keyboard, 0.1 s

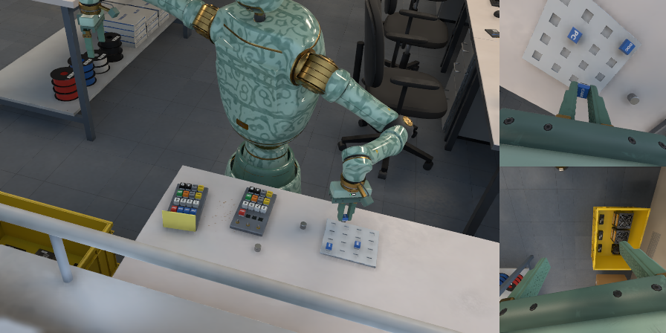R -474 763 1492, 0 100 0, -5 0 -100, 110. L 355 1009 980, 3 100 -5, -99 3 -10, 17. Base. Camera 1817, 4 65 76, 100 -7 0

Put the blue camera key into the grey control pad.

L> a24 r1 w3 q6 x17
